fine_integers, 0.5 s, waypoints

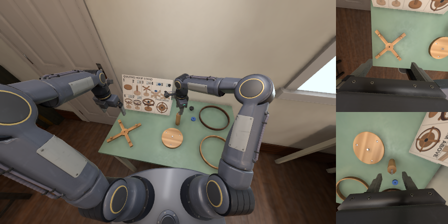R 527 -90 181, 0 0 -100, 97 23 0, 57. L 452 296 262, 0 0 -100, -21 -98 0, 110. Base. Camera 49 -1 763, 62 -2 -79, -2 -100 0
52677,-8981,18057,-19434,-24646,8,5692,45190,29567,26172,31212,-3252,16,11000,0,0,0

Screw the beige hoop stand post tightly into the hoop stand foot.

52664,-8904,11106,-19453,-24714,-53,4892,45198,29565,26170,31211,-3253,12,11000,2,-2,0
